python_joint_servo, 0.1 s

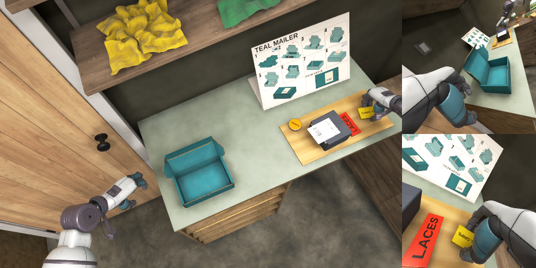R joints 57 64 -38 89 51 -57 31, 766 -554 28, 1 0 -100, 98 -18 1, 47, tips 21 19 153, 30 86 154, 6 86 154. L joints 87 78 -66 98 110 -51 -37, 694 443 177, 10 -10 -99, -67 73 -14, 45, tips 21 -25 153, 30 -91 154, 6 -91 154. Torso joints 486. Base. Camera 335 148 1200, 44 0 -90, -29 -95 -15
right.servo_j([0.999, 1.120, -0.658, 1.557, 0.888, -0.989, 0.537])
right.gripper.move(0.047)
right.move_thumb(0.021, 0.019, 0.153)
right.move_index(0.030, 0.086, 0.154)
right.move_middle(0.006, 0.086, 0.154)
left.servo_j([1.511, 1.361, -1.155, 1.711, 1.916, -0.890, -0.652])
left.gripper.move(0.045)
left.move_thumb(0.021, -0.025, 0.153)
left.move_index(0.030, -0.091, 0.154)
left.move_middle(0.006, -0.091, 0.154)
torso.move(0.486)
base.move(0.000, 0.000, 0.000)

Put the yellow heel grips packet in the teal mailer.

right.servo_j([0.999, 1.121, -0.656, 1.558, 0.884, -0.985, 0.539])
right.gripper.move(0.032)
right.move_thumb(0.022, 0.032, 0.152)
right.move_index(0.030, 0.079, 0.153)
right.move_middle(0.006, 0.082, 0.153)
left.servo_j([1.511, 1.360, -1.155, 1.710, 1.915, -0.891, -0.651])
left.move_thumb(0.022, -0.025, 0.153)
left.move_index(0.030, -0.090, 0.154)
left.move_middle(0.006, -0.090, 0.154)
